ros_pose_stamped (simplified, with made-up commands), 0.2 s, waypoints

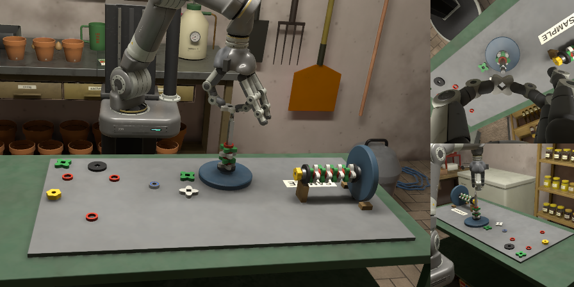R 560 265 240, 0 0 -100, 57 82 0, 29, tips 0 -28 158, 30 99 174, 0 25 160, -30 110 169. Base. Camera 1807 -28 713, -89 19 -41, 16 98 9
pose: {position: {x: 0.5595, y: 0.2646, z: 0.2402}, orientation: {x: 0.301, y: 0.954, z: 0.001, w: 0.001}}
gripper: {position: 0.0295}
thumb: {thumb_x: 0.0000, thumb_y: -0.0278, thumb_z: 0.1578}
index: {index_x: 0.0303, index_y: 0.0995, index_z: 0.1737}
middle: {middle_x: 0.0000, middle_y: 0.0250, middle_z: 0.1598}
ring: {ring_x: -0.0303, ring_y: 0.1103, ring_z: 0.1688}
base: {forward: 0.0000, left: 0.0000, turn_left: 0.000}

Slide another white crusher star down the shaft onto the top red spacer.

pose: {position: {x: 0.5462, y: 0.2754, z: 0.2391}, orientation: {x: 0.301, y: 0.954, z: 0.000, w: -0.002}}
gripper: {position: 0.0147}
thumb: {thumb_x: 0.0000, thumb_y: -0.0244, thumb_z: 0.1566}
index: {index_x: 0.0303, index_y: 0.0996, index_z: 0.1736}
middle: {middle_x: 0.0000, middle_y: 0.0197, middle_z: 0.1581}
ring: {ring_x: -0.0303, ring_y: 0.1105, ring_z: 0.1686}
base: {forward: -0.0002, left: 0.0000, turn_left: 0.000}
